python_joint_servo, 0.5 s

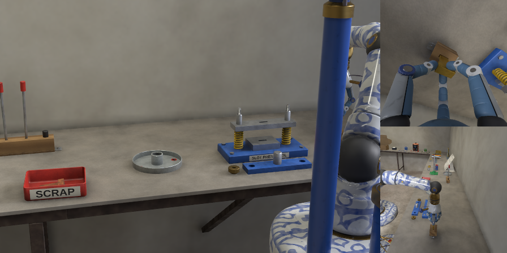R joints 47 45 45 65 -31 80 -95, 574 -229 103, 0 0 -100, 2 100 0, 19, tips 0 -22 145, 14 7 146, -14 7 146. Torso joints 399. Base. Camera -1044 708 657, 92 -25 -32, -26 -97 0
arm.servo_j([0.827, 0.794, 0.786, 1.140, -0.539, 1.405, -1.663])
arm.gripper.move(0.019)
arm.move_thumb(0.000, -0.022, 0.145)
arm.move_index(0.014, 0.007, 0.146)
arm.move_middle(-0.014, 0.007, 0.146)
torso.move(0.399)
base.move(0.000, 0.000, 0.000)

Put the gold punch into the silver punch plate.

arm.servo_j([0.743, 0.649, 0.821, 1.087, -0.458, 1.578, -1.586])
arm.gripper.move(0.005)
arm.move_thumb(0.000, -0.010, 0.140)
arm.move_index(-0.005, -0.001, 0.135)
arm.move_middle(0.005, 0.000, 0.135)
